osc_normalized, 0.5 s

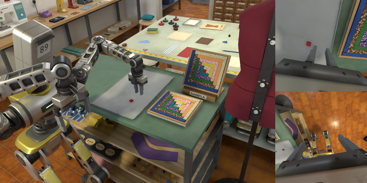R 394 -86 369, 0 0 -100, 0 -100 0, 110. L 245 489 88, 0 0 -100, 99 -11 0, 29. Base. Camera 1002 -487 927, -51 65 -56, 82 57 -8

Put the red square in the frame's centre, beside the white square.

[0.000, 0.000, 0.000, 0.000, 0.000, 0.000, -1.00, -0.299, -0.086, -0.015, -0.001, 0.004, -0.036, 0.45, 0.000, 0.000, 0.000]
